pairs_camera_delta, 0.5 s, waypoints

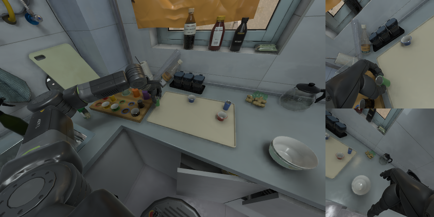R 429 61 200, 8 71 70, 52 -63 58, 96, tips 15 -12 123, 21 106 124, 4 106 125, -13 107 122, -28 104 102. L -35 -52 614, 8 71 70, -36 68 -64, 24, tips 15 -28 124, 23 -66 125, 6 -67 125, -10 -41 57, -21 -40 52. Base. Head 32 37. Camera 1273, -8 -71 -70

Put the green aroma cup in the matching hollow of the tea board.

R: position x=+0 y=+0 z=+0 rotation rx=+0.1 ry=+0.0 rz=+0.0 | L: position x=-13 y=-17 z=-14 rotation rx=-0.2 ry=-0.7 rz=-0.7 grip=-15 thumb thumb_x=+1 thumb_y=-10 thumb_z=-3 index index_x=-1 index_y=+5 index_z=-1 middle middle_x=+0 middle_y=+5 middle_z=-2 ring ring_x=-1 ring_y=-1 ring_z=-1 little little_x=+0 little_y=-1 little_z=-1 | base forward=+0 left=+0 turn_left=+0.0
